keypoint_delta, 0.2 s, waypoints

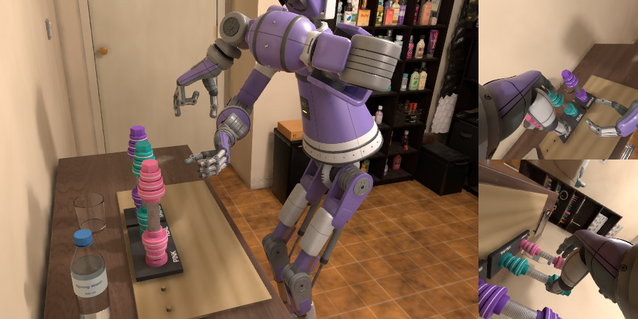R -106 498 1017, -82 15 -55, 56 0 -83, 66, tips 15 7 124, 21 88 125, 4 87 125, -12 87 122. L -98 321 959, 0 100 0, 100 0 -8, 47, tips 15 -5 124, 15 -90 126, 7 -43 74, -10 -40 66. Base. Camera 677, 1 42 91, 100 -3 0

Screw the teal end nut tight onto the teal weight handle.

R514497526497500504502500497t500500500i500500500m500500500r500500500 L500500500504500499495500500t500500500i500500500m499499499r500500500 B500500500
